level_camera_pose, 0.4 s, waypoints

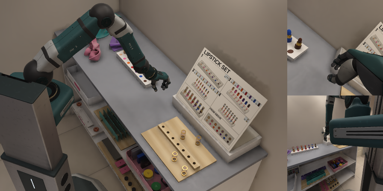R 101 1288 1332, 1 100 1, 90 -1 44, 26, tips 15 26 124, 23 67 125, 7 67 125. Base. Camera 1401, 1 71 70, 100 -1 0
R525822583501600501590499544026t500500500i500500500m500500500 B500500500

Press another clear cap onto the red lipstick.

R541825549500600500598500519025m500499500
